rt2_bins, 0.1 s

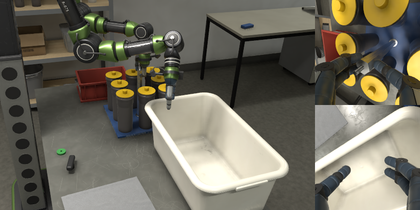R 478 -481 333, -1 1 -100, 43 90 0, 61, tips 0 -39 145, 12 39 147, -12 38 146. L 489 -68 276, 2 50 -86, -3 -86 -50, 21, tips 0 19 144, 12 -17 146, -12 -20 146. Base. Camera -24 -1627 1038, 32 80 -50, 94 -35 4

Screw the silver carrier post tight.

0 128 128 128 128 128 128 131 128 128 128 128 128 128 128 128 128 127 128 128 128 128 85 247 128 128 128 128 128 128 128 128 128 128 128 128
